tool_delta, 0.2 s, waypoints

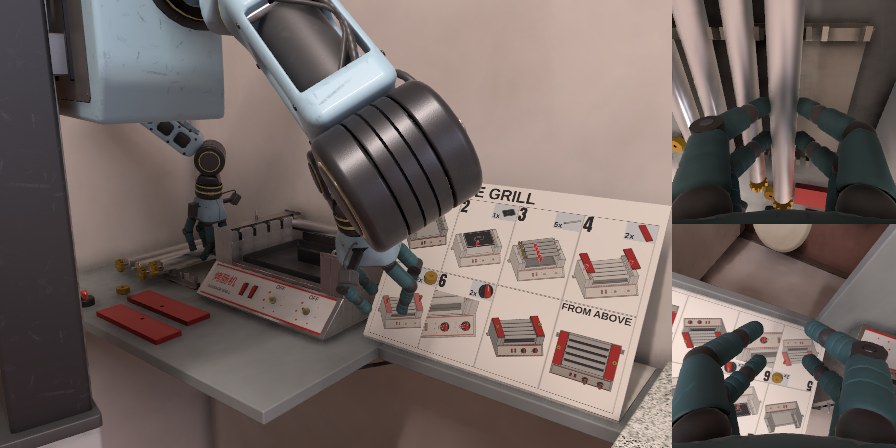R 68 303 789, 28 89 37, -92 13 38, 36, tips 19 -26 131, 19 26 131, -19 26 131, -19 -26 131. L -301 389 1311, -13 98 12, 75 18 -64, 19, tips 19 17 130, 19 -18 130, -19 -18 130, -19 17 130. Base. Camera 445, 0 24 97, 100 1 0

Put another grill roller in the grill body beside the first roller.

R500500500500500500501t500500500i500500500m500500500r500500500 L500500451502504512485t500477489i500536478m500536479r500466479 B500500500
